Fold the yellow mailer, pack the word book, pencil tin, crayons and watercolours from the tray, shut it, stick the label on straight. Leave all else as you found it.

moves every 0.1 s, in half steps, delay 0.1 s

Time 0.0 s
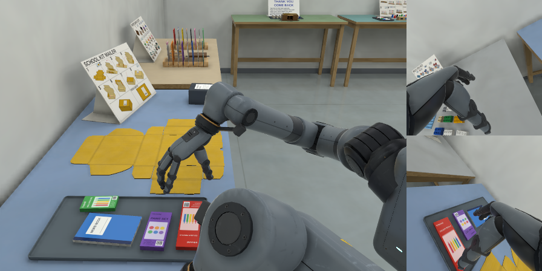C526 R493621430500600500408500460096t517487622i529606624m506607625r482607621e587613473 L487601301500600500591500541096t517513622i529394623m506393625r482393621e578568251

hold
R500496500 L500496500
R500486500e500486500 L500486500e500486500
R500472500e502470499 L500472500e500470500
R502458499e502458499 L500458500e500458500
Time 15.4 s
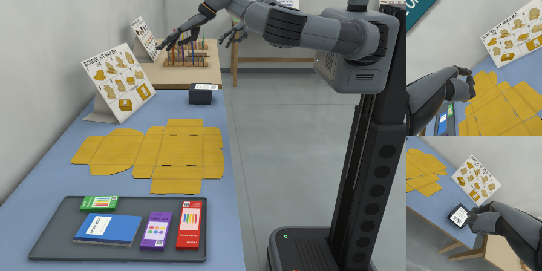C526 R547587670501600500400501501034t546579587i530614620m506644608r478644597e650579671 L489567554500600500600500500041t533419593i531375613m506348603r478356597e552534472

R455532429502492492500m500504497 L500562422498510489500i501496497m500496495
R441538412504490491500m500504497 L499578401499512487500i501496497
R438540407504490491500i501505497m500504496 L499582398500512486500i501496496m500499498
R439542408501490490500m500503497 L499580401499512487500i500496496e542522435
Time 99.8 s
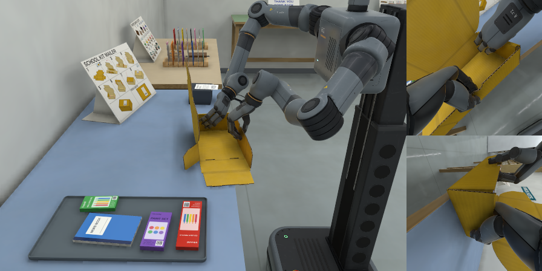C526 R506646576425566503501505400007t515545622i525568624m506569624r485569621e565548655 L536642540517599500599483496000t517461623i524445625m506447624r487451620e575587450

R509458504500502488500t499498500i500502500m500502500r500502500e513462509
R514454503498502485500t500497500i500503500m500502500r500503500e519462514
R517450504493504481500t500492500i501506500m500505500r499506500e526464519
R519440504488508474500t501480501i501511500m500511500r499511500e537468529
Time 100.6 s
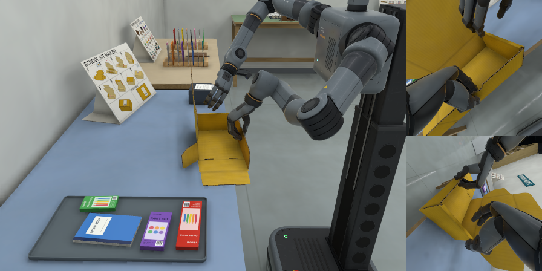C526 R514624578449586499492495400054t516517624i527587625m506587624r484586621e578534664 L536642540517599500598483496000t517461623i524446624m506447624r487450620e576586450

Rt500481500i501510499m500514500r499514500
Rt500483498i501506499r499508500
R499502498i501505499
hold
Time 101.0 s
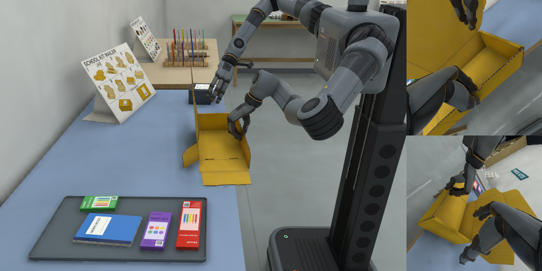C526 R516618578458591496487489401096t516492623i529602624m506606625r482606621e582533666 L536642540517599500598483496000t517461623i524446624m506447624r487450620e576587450

hold
hold
hold
hold
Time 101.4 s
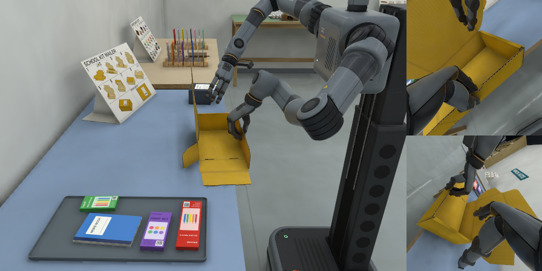C526 R516618578458591496487489401096t517488622i529604624m506607625r482607621e582533666 L536642540517599500598483496000t517461623i524446624m506447624r487450620e576587450

hold
hold
hold
hold
Lt502477490i499516493m500506498r500502499
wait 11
Lt502479491i499514493m500505497r500501500
Lt501490497i500507498m500502499
Lt500501500i500499500m500499500r500500499
Lt500501500i500499500r500499500
Lt500501500i500498500m500498500r500498500
Lt500501500i500498500m500498500r500497500
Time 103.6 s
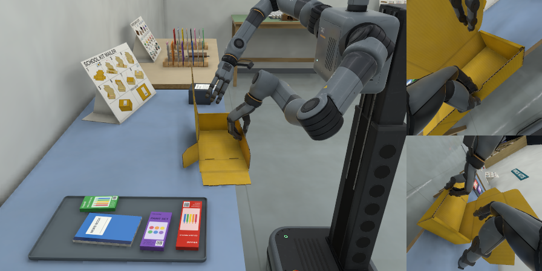C526 R516618578458591496487489401096t517488622i529604624m506607625r482607621e582533666 L536642540517599500598483496001t517463624i524445625m506446624r487449620e576587450

Lt500503500i500496500m500496500r500496500
Lt500510500i501491500m500489500r499487501
Lt500512500i501487500m500488500r499489500
Li501490500m500489500r499491500
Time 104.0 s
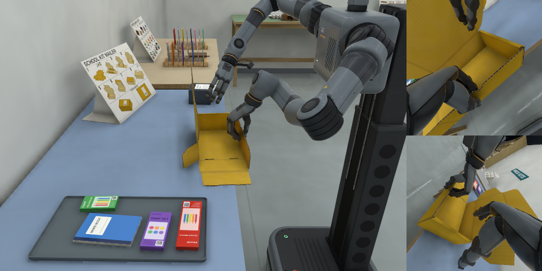C526 R516618578458591496487489401096t517488622i529604624m506607625r482607621e582533666 L536642540517598500598483496010t517467624i525440625m506441624r487443620e576587450

Lr499492500
hold
hold
L500498500
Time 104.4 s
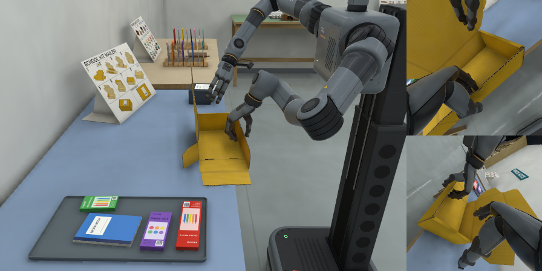C526 R516618578458591496487489401096t517488622i529604624m506607625r482607621e582533666 L536642540517598500598483496029t517476623i526430625m506430624r485431621e576587450

L500498500499498498500
L501492497499496498500
L501484494501494497500
L504476491500490496500
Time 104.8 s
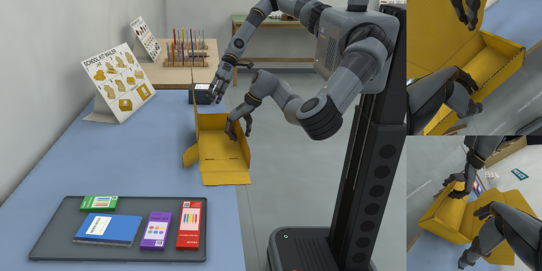C526 R516618578458591496487489401096t517488622i529604624m506607625r482607621e582533666 L536641539518598500598482498030t517476624i526430625m506430624r485430621e575586450

L503472486500488493500
L502468480499490491500
L501464471500492488500
L502462463500496486500
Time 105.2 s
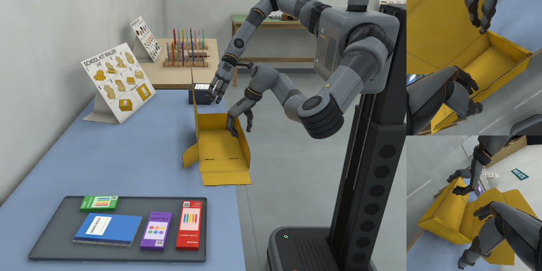C526 R516618578458591496487489401096t517488622i529604624m506607625r482607621e582533666 L537635537523597501597477505030t517476624i526430625m506430624r485430621e575584449

L503462456500500486500
R502504480502498499500 L497464440500516493500
R504512450503494498500 L493468419503538505500
R504514438503492498500 L492474417503546512500
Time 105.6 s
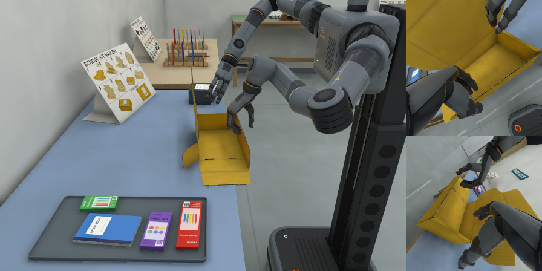C526 R516618577459591496487490401096t517488622i529604624m506607625r482607621e580532665 L537627527531595501595469502030t517476624i526430625m506430624r485430621e580577441

R504512443503492498500 L494478428502542511500e581476453
R505510452503494498500 L494480438503538508500e588538475
R505512452502494499500 L489480434500540507500e580520477
R505516445502492499500 L478476424497546507500e556466476
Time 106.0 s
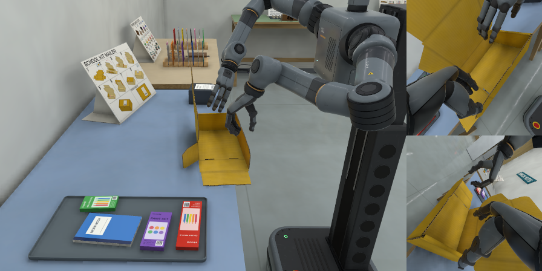C526 R517621564461592496493493401096t517488622i529604624m506607625r482607621e570529656 L536622510523597495593476471030t517476624i526430625m506430624r485430621e598572430

R502526444503492498500 L457472425493548497500
R502540454503494498500 L438470433488548489500
R500554474 L422470445484546482500
R500564493 L417472455481544477500
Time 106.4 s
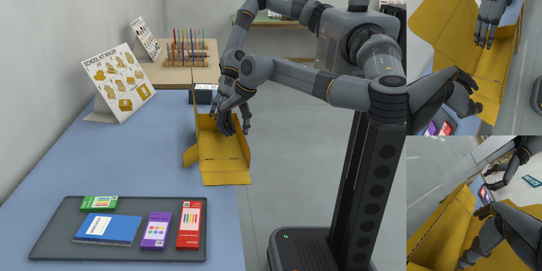C526 R519627553462593496498495400096t517488622i529604624m506607625r482607621e561530645 L527616494521596483577473442030t517476624i526430625m506430624r485430621e602565427

R501566502 L438476473484532482500
R501564502 L475486490490514492500
R503554501
R504544500 L505500497
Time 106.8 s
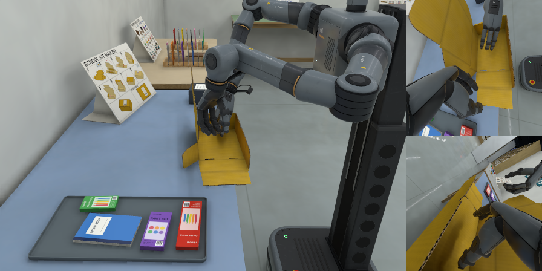C526 R518642552463593496498495400096t517488622i529604624m506607625r482607621e557542643 L515611487527591468557458430030t517476624i526430625m506430624r485430621e587567433

R502538499 L502502499500500500500
R500536500
R498526501 L498500501
hold
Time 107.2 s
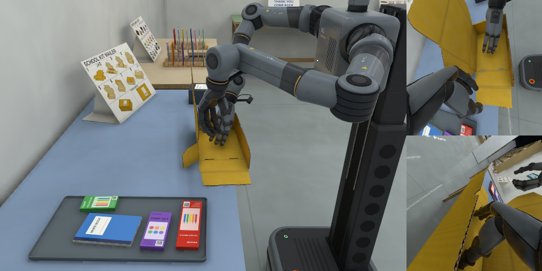C526 R519650552462592496498495400096t517488622i529604624m506607625r482607621e556551643 L515611487527591467557458430030t517476624i526430625m506430624r485430621e587567433

hold
Rt502500500i500502499
Ri500503499
Rt502501501
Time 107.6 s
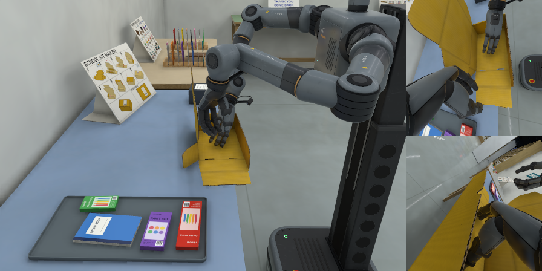C526 R519651552462592496498495400096t516486621i529604624m506607625r482607621e556551643 L515611487527591467557458430030t517476624i526430625m506430624r485430621e587567433

Rt503501501
Ri500503499 L498500501
Rt503501500
hold
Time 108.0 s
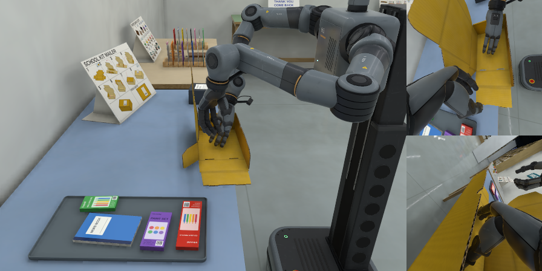C526 R518651552462592496498495400096t516487622i529607623m506607625r482607621e556551642 L515611487527591467557458430030t517476624i526430625m506430624r485430621e587567433

hold
R501506502499498498500i500499500
Rt503502501
Rt503502501
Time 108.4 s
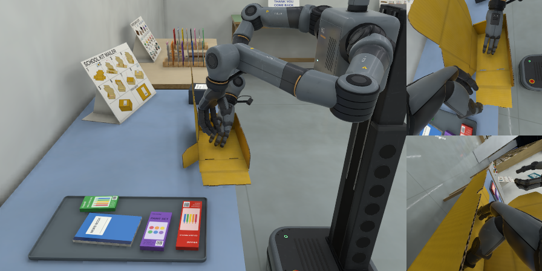C526 R518651552462592496499496400096t516487621i529608623m506607625r482607621e556550642 L515611487527591467557458430030t517476624i526430625m506430624r485430621e587567433

L498500501
Rt503503501i500498501 Lt512491501i501490500m500506501r501505501
Rt503504501 Lt513479495i501488501m500511496r501511497
Lt513473490i501488501m500511496r501511496
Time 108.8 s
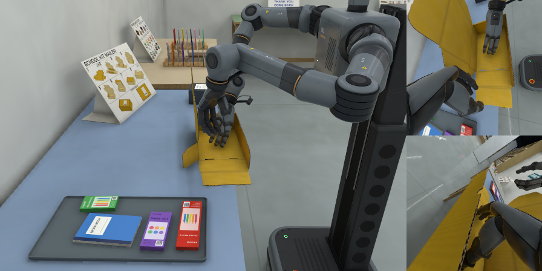C526 R518651552462592496499495400096t517486621i529607623m506607625r482607621e556550642 L515611487527591467557458430027t523472624i526425625m506433625r486433621e586567434

Rt503505501 Lt511474487i501488500m500511495r501511496
Ri500498501 Lt508476484i501488499m500510494r501510495
Lt505478482i501488499m500510494r501510495
Rt504504501i500497501 Lt502482483i501488498m500510493r501510494
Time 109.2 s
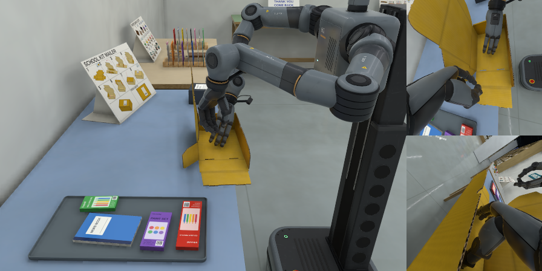C526 R518651552462592497499496400096t517488622i529607623m506607625r482607621e556550642 L515610487527591467557458430000t537439608i528409625m506448617r487448615e586567434

Lt500486487i501488497m500509493r501509494
Lt499489491i501488497m500509493r501509493
Lt499493496i501488496m500508492r501508493
Lt500497499i501488495m500508492r501508493
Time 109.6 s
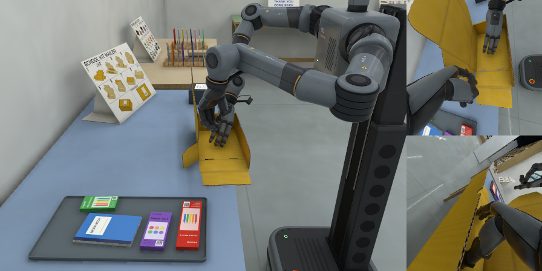C526 R518651552462592497499496400096t517488621i529606623m506607625r482607621e556550642 L515611487527591467557458430000t537421592i529393622m506460608r488460607e586567434

Lt500499501i501489495m500507492r501507492
Lt500499497i501489494m500506491r500507492
Ri500497501 Lt499499495i501489493m500506491r500506492
Rt503504501 Lt499500496i501490493m500505491r500506492
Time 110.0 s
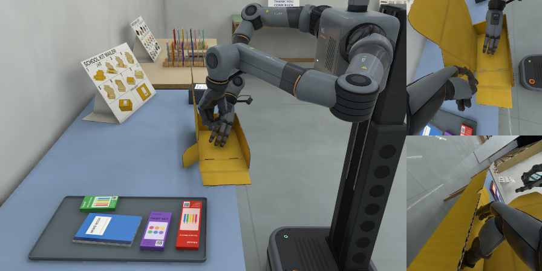C526 R518651552462592497499496400096t517488621i529606623m506607625r482607621e556550642 L515610487527591467557458430000t537419590i531379615m506469597r488469597e586567434

Ri500496501 Li501490493m500503493r500505491
Ri500495501 Lt500500499i501490492m500501494r500505491e500520504
Li501492492m500500495r500503493e501556516
Ri499493502 Li501494494m500500496r500501494e500574526
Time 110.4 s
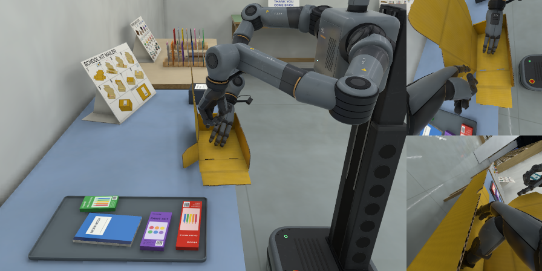C526 R518651552462592496499496400096t517488621i529605623m506607625r482607621e556550642 L515610487527591467557458430000t537418587i532365605m506473588r489476585e586568434

L497500499500500500500i501493492m500499496r500500496e499574532
Ri499492502 Lm500499497r500500496e498574537
Ri499492502 Lm500499497r500499496e496574545
Ri499491503 Li500499499m500499497e494570551
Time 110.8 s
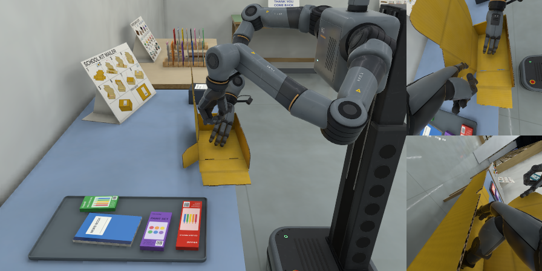C526 R518651552462592496499495400096t517488622i529603624m506607625r482607621e556551643 L515610487527591468557458430000t537418587i533358597m506472583r489476579e586585441

Ri499491503 Lm500499497r500499497e493566556
Ri499490502 Lm500499497r500499497e492560562
Lm500499497r500499497e493548556
Ri499493501 Lm500499497r500499497
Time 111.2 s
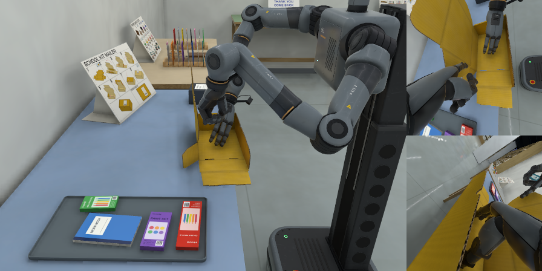C526 R519650552462592495499495400096t517488622i528600625m506607625r482607621e556551643 L515610487527591468557458429000t537418587i533357596m506470579r488474575e585599453

Lm500498497r500499497
L499500498m500498497r500498497
Ri499493502 Lm500498497r500498497
Lm500498497r500498497
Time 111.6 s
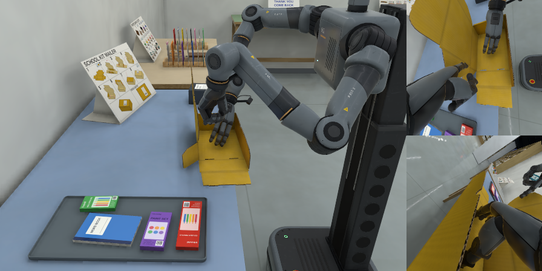C526 R519650552462592495499494400096t517489622i528600625m506607625r482607621e557551643 L515610487527591467557458430000t537418587i533357596m506468575r488473571e585602456

Ri499492502 Lm500498497r500498497
Ri499493501 Lm500498497r500498497
Lm500498497r500498497
Ri499494501 Lm500498497r500498497
Ri499493502 Lm500498497r500498497
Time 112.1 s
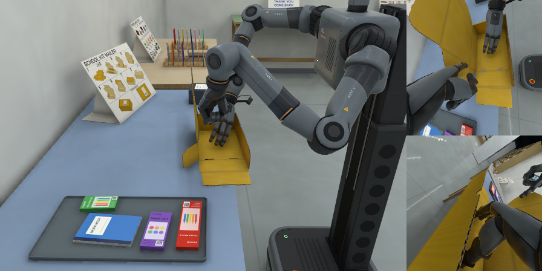C526 R519650552462592495499494400096t517489622i528600625m506607625r482607621e557551643 L515610487527591467557458430000t537418587i533357596m506465570r488469566e585602456

Ri499492502 Lm500498498r500498498
Ri499494501 Lm500498498r500498498
Lm500498498r500498498
Ri500495501 Lm500498498r500498498
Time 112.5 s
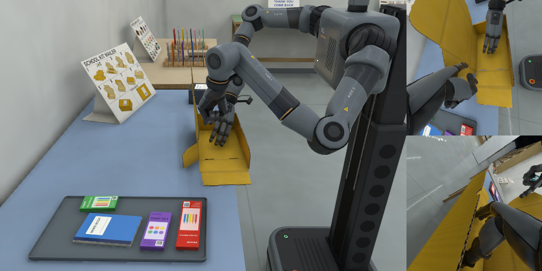C526 R519650552462592495499494400096t517489622i528599625m506607625r482607621e557551643 L515610487527591467557458430000t537418587i533357596m506462566r487467563e585602456

Ri499494502 Lr500498498
Rt502503501 Lm500499499r500498498
Ri500495501 Lr500498498
Rt502503500i500497500 Lr500498499
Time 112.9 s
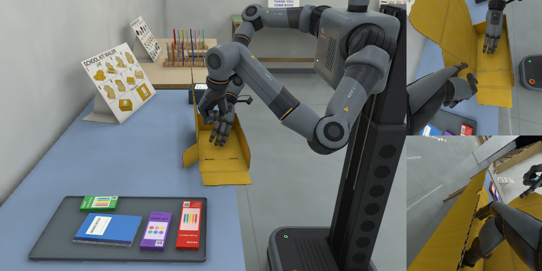C526 R519650552462592495499495400096t517489622i528598626m506607625r482607621e556551643 L515610487527591467557458430000t537418587i533357596m506460565r487464560e585602456

Ri500499500
Ri500502499
Rt502503501i500504499
R499510503i501505498
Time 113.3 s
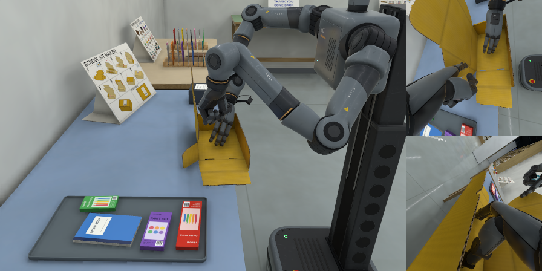C526 R519650552462592496499495400096t517489621i528598626m506607625r482607621e556551643 L515610487527591467557458430000t537418587i533357596m506460565r487462560e585602456

Ri501506498
Ri501507498
Ri501508497
Ri501508497
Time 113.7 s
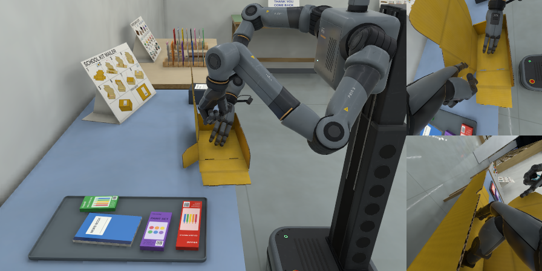C526 R519650552462592496499495400096t517490622i529602625m506607625r482607621e556550643 L515610487527591467557458430000t537418587i533357596m506460565r487462560e585602456

Ri501506498
hold
Ri501506498
Ri500503499
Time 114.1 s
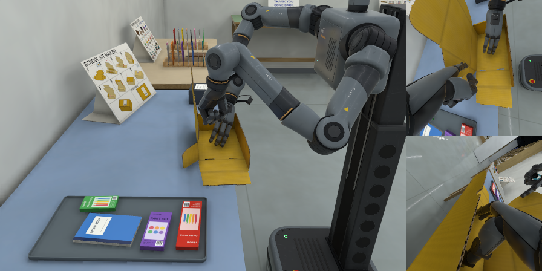C526 R519651552462593497499496400096t517490622i529608623m506607625r482607621e556549642 L515610487527591467557458430000t537418587i533357596m506460565r487462560e585602456

Ri500499501
Ri500497501
L479498475495504496500e488472481
L455492436485512491500e470422448
Ri500499501 L440490424480516487500e457398444
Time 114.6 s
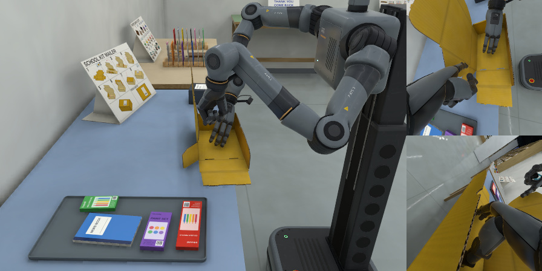C526 R519651552462592497499496400096t517490622i529607623m506607625r482607621e556549642 L514610485527590466556456430000t537418587i533357596m506460565r487462560e584600455

L438496440481514486500e452406469
L440508481483510487500e446428501
L446518523482506490500e442448525
L449528551483504492500e441460542
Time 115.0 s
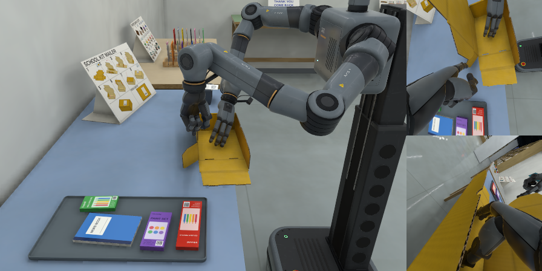C526 R519651552462593497499496400096t517490622i529606624m506607625r482607621e556549642 L502609473533581451543441432000t537418587i533357596m506460565r487462560e573580448

L454536562486502492500e444478557
L462544555489500493500
L472550542492500495500
L484556524
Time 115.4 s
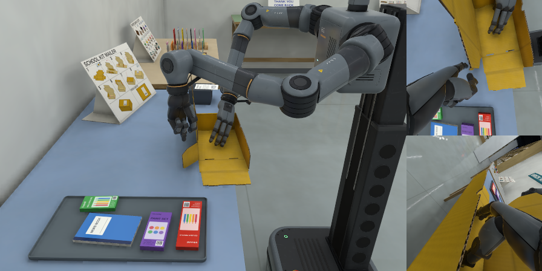C526 R519651552462593497499496400096t517490622i529605624m506607625r482607621e556549642 L492616483538572442538431439000t537418587i533357596m506460565r487462560e561575460

Ri500501500 L496560509
L509558492505502504500
Ri500501500 L521550477510502508500
Rt503501500 L537544465519500512500
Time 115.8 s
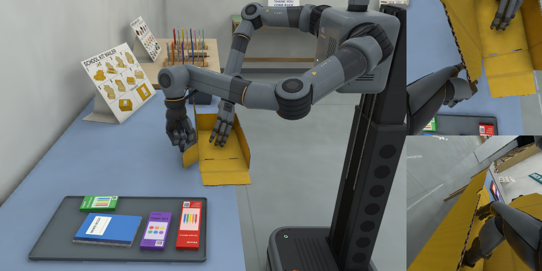C526 R519651552462593497499496400096t517490622i529606623m506607625r482607621e556549642 L491628485537572441538430439000t537418587i533357596m506460565r487462560e561579463

L551542458527500516500
L561544461537504521500
L563550472544508524500e620538428
L558550487544510524500e615534446
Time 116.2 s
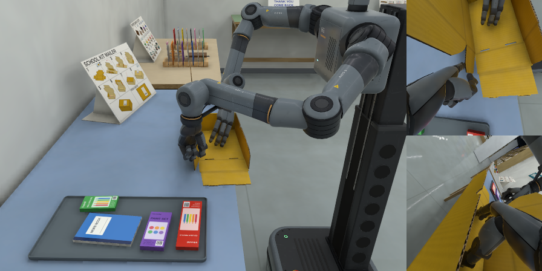C526 R518651552462593497499496400096t517490621i529606624m506607625r482607621e556549642 L501638478527586456544448427000t537418587i533357596m506460565r487462560e579585447

L550546501539512520500i500500501
L542534518530514514500i500501502
L537520536519514507500
L528508551509510504500i500499499
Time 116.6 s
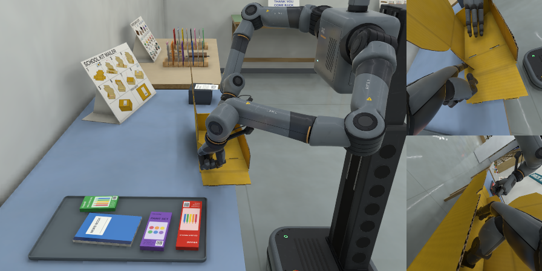C526 R519651552462593497499496400096t517490621i529606624m506607625r482607621e556550642 L512648478509598481543479412000t537418587i533357597m506460565r487462560e600591438

L518504562i500497496
L511502569500494500500
Ri500502500 L505500571500480500500i500497496
L497500570500472500500i500497496
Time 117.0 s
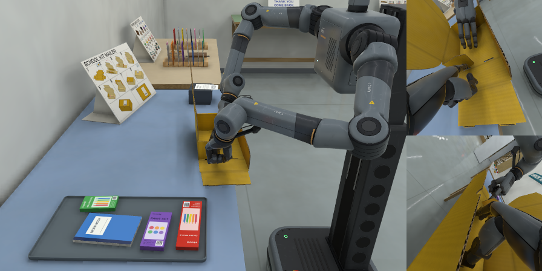C526 R518651552462593497499496400096t517490621i529606624m506607625r482607621e556549642 L517649491507599484541483410000t537418587i533357597m506460565r487462560e602594439

L488502562500466500500
L482502550500470500500i500497495
L482502531500480500500
Ri500499501 L488502515i500497495
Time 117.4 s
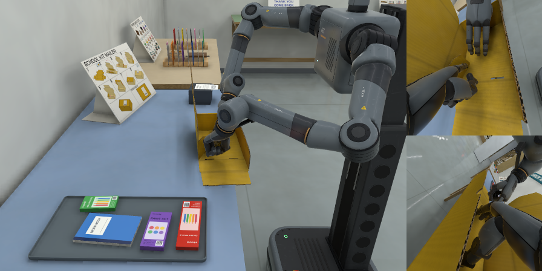C526 R518651552462592497499496400096t517490621i529607623m506607625r482607621e556549642 L516649504510598486560483422000t537418587i533356595m506460565r487462560e600600445

L497500502
L506500487500510500500
Rt502502501 L513500468500522500500
L515500445500530500500
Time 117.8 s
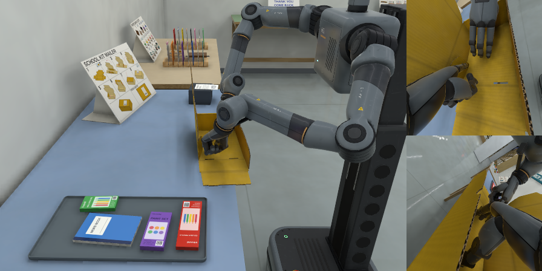C526 R518651552462593497499496400096t517490622i529607623m506607625r482607621e556549642 L515649505511598486561483422000t537418587i534355595m506460565r487462560e599600445

L514500425502534499500i500497495
L521500413502526499500
L536500411i500497496
L555500415503498501500i500498498
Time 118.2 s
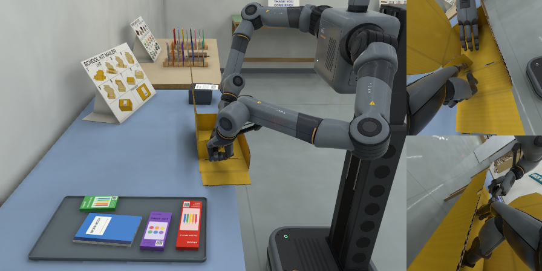C526 R518651552462593497499496400096t517490622i529606623m506607625r482607621e556549642 L519649490507599485542483411000t537418587i534355594m506460565r487462560e604593438

Ri500499500 L572500423504488502500i500500499
L585502436504484502500i500502502e607462475
L589506450504486500500i500504504
L589510469504488500500
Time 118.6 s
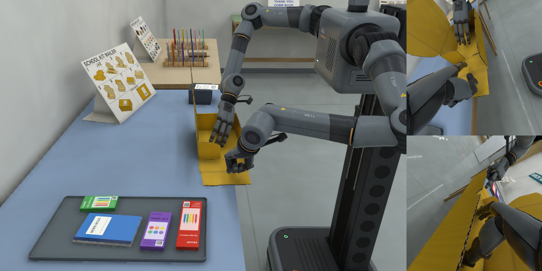C526 R519651552462593497499496400096t517490622i529606623m506607625r482607621e556549642 L534648473506599488548487413000t537418587i534355593m506460565r487462560e624585430

L587510492503490501500
L571508514500492500500i500500501
L548504534496494498500
Ri500499500 L517498541494498494500
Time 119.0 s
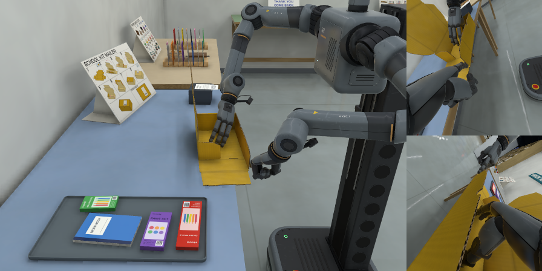C526 R519651552462592497499496400096t517490622i529606623m506607625r482607621e556550642 L553650471505599491555489417000t537418587i533357596m506460565r487462560e644578430

L491496541494500494500
Ri500497501 L463496531494504494500
Ri499495502 L444498519495510496500
Ri499493502 L430498513499512498500
